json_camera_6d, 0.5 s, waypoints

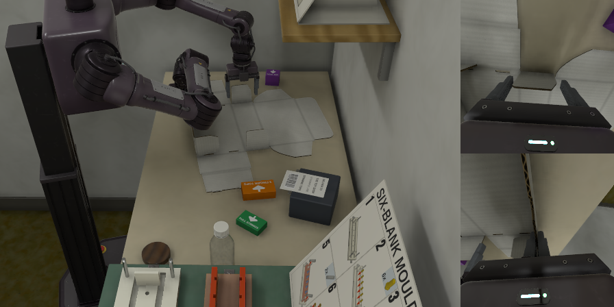R -157 -179 1957, -2 42 91, -98 16 -9, 3. L 45 -232 2044, 2 77 63, 98 -12 13, 96. Base. Camera 1174, -2 -77 -64
{"right": {"position": [-0.157, -0.179, 1.957], "rotation": [0.182, 0.891, -0.415, -0.983, 0.158, -0.091], "gripper": 0.003}, "left": {"position": [0.045, -0.232, 2.044], "rotation": [-0.177, -0.621, 0.764, 0.984, -0.125, 0.126], "gripper": 0.096}, "base": [0.000, 0.000, 0.000]}

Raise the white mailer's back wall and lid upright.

{"right": {"position": [-0.158, -0.177, 1.958], "rotation": [0.178, 0.891, -0.419, -0.984, 0.150, -0.098], "gripper": 0.000}, "left": {"position": [0.025, -0.239, 2.045], "rotation": [-0.181, -0.624, 0.760, 0.983, -0.128, 0.129], "gripper": 0.096}, "base": [0.000, 0.000, 0.000]}
